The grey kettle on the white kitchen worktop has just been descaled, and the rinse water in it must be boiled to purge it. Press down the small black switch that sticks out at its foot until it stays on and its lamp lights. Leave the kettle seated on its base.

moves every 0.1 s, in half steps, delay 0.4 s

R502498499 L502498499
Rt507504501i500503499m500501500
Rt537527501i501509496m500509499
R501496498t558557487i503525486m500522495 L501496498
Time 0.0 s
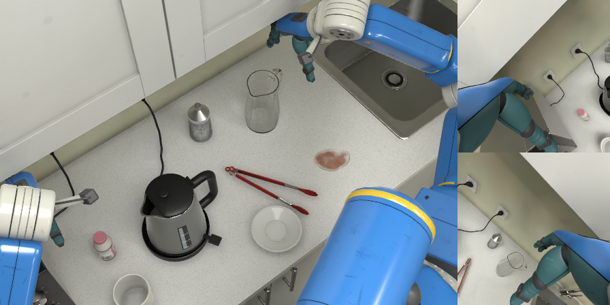C558 R525725445500600500440500580096t515488623i521606624m504606625e611721421 L415721358500600500560500420096t515512623i521394624m504394625e417722273

Rt551582467i505530479m500539482
Rt511588453i505530475m500536479
Rt486563463i503516485
Rt480533480i501505494
Rt491509494i499499501m500499500
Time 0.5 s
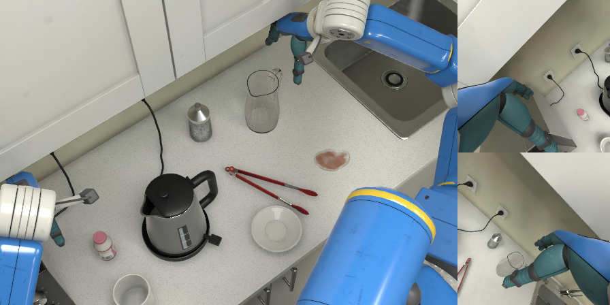C558 R525725445500600500440500580090t551511624i522615620m504616624e611721421 L415721358500600500560500420096t515512623i521394624m504394625e417722273

Rt494495505i493476518m500477515
Rt491480512i491443526m500425517
Rt481466511i493422518m502400482
Rt471457501i497439506m502421455
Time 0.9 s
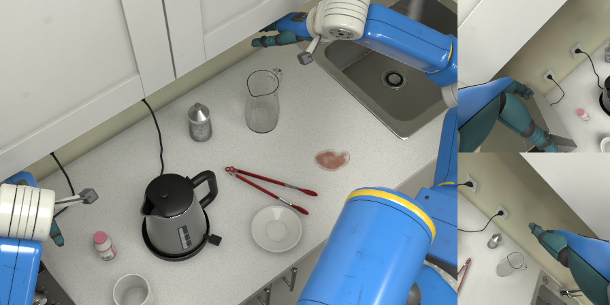C558 R525725445500600500440500580031t562600576i526639602m504652604e611721421 L415721358500600500560500420096t515512623i521394624m504394625e417722273

Rt471462493m503465455
Rt482476494i500489498
Rt491489497i500496499m500499494
Rt496496498m500500498
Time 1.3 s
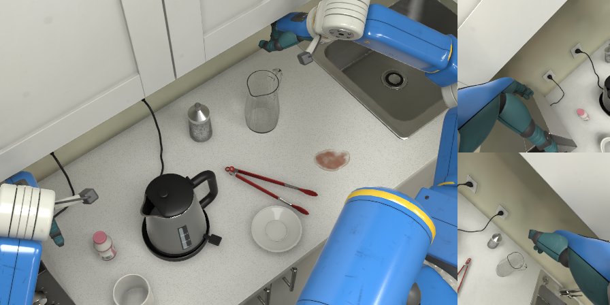C558 R525725445500600500440500580000t546577588i517573629m504560609e611721421 L415721358500600500560500420096t515512623i521394624m504394625e417722273

R500506492501496502500i501495498
R495518482503490505500
R489536467502482509500t499499499i500497499
R481550453502476513500
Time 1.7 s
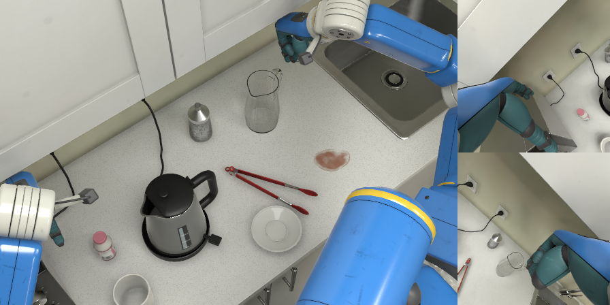C558 R525725445500600500440500580000t524546582i517553626m506543575e611721421 L415721358500600500560500420096t515512623i521394624m504394625e417722273

R474562438504472516500
R470568431506470516500
R467568428506470516500i500499500
R465564427504470516500
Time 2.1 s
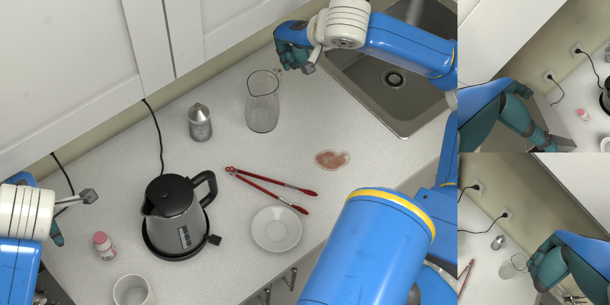C558 R523729441497600501435497576000t522545580i517549624m506544575e613723420 L415721358500600500560500420096t515512623i521394624m504394625e417722273

R466564425504468516500
R463564427504468516500
R463562427504470516500e496568493
R463562427504470516500
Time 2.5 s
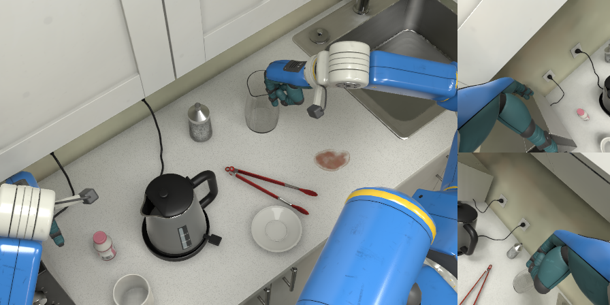C558 R517743428486599503422487561000t521544580i517548625m506544575e620732417 L415721358500600500560500420096t515512623i521394624m504394625e417722273

R461562426504470516500
R461562428504470516500
R460562430503470518500
R458564429505468518500
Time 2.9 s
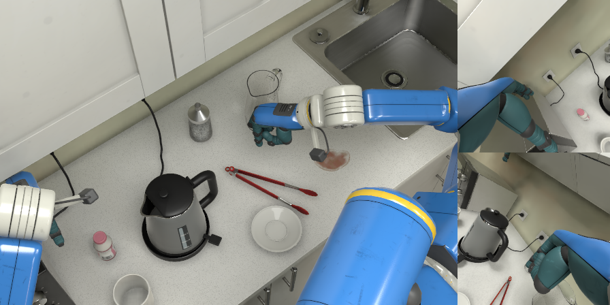C558 R509757413474597501412476541000t521544580i517548624m506544575e620744416 L415721358500600500560500420096t515512623i521394624m504394625e417722273

R459566436506470516500
R457568439504472514500
R459570448503476511500
R462568460502484509500
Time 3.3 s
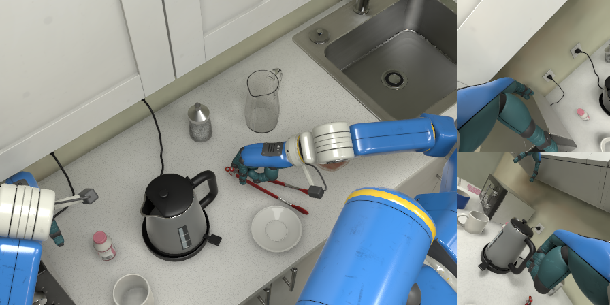C558 R500770398464593497409465521000t521544580i517547624m506544575e617758413 L415721358500600500560500420096t515512623i521394624m504394625e417722273

R470556474500490506500e479524492
R481540488501496502500e485506502
R492522500
R498508499
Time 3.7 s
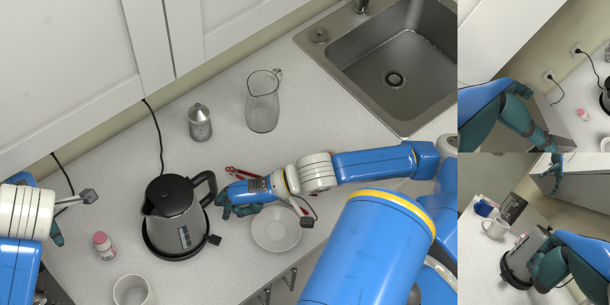C558 R490785385455589492411455501000t521544580i517547624m506544575e612771409 L415721358500600500560500420096t515512623i521394624m504394625e417722273

hold
hold
hold
hold
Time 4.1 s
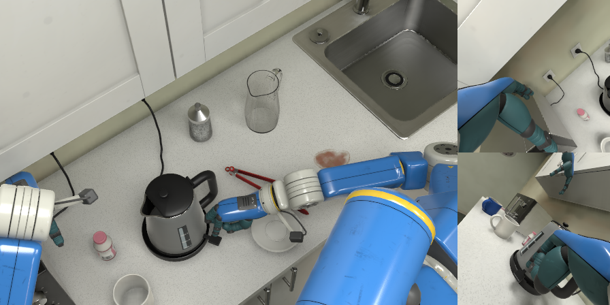C558 R485794382454588491412453497000t521544580i517547624m506544575e609775408 L415721358500600500560500420096t515512623i521394624m504394625e417722273

hold
R504494499
hold
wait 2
R502506499
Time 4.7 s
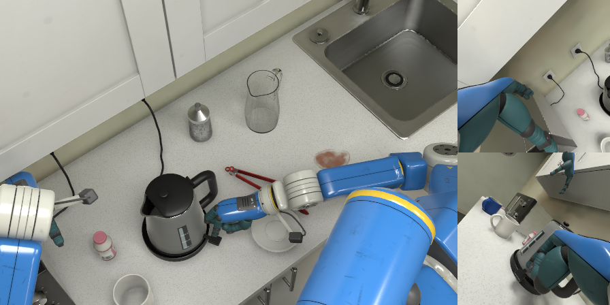C558 R485794382454588491412453497000t521544580i517547624m506544575e609775408 L415721358500600500560500420096t515512623i521394624m504394625e417722273

R502516499
R503522497
R501522496
R501522498
R502518499
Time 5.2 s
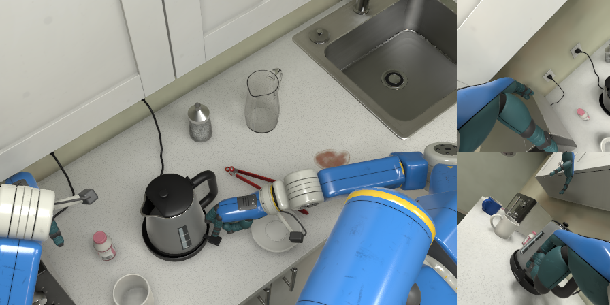C558 R486795382454588491412453497000t521544580i517547624m506544575e609775407 L415721358500600500560500420096t515512623i521394624m504394625e417722273

R502514499
R502510499
R500508500
R500504500
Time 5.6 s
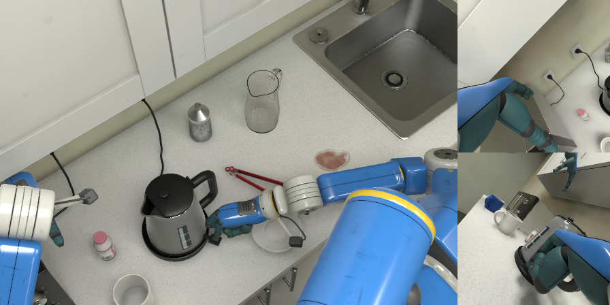C558 R485800381454588491412453497000t521544580i517547624m506544575e610777406 L415721358500600500560500420096t515512623i521394624m504394625e417722273

hold
Ri500501500 L502498499
hold
hold
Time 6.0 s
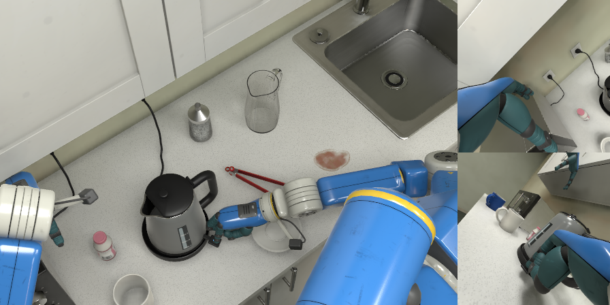C558 R485803382454588491412453497000t521544580i517547624m506544575e610778405 L415721358500600500560500420096t515512623i521394624m504394625e417722273

R502500499i500502501
R504490499i500501501
R506470502i499503501
R511444505i499501500
R523424513
R537414521i500499500
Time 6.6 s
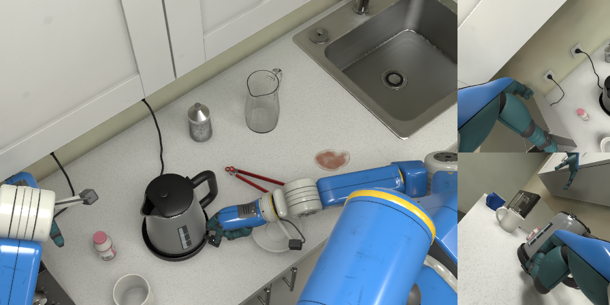C558 R486803381454588491412453497000t521544580i518547624m506544575e610778405 L415721358500600500560500420096t515512623i521394624m504394625e417722273

R550414527
R556422531
R559428534
R550444527
